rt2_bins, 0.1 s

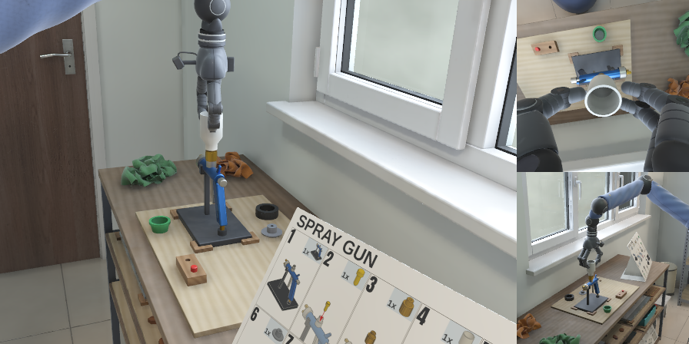R 759 -28 273, 1 4 -100, 42 91 4, 54, tips 0 -39 164, 15 38 165, -15 38 165. Camera 152 -1059 603, 55 76 -35, 82 -58 3

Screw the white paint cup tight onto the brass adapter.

0 128 128 127 129 128 164 165 128 128 128 128 128 128 128 128 128
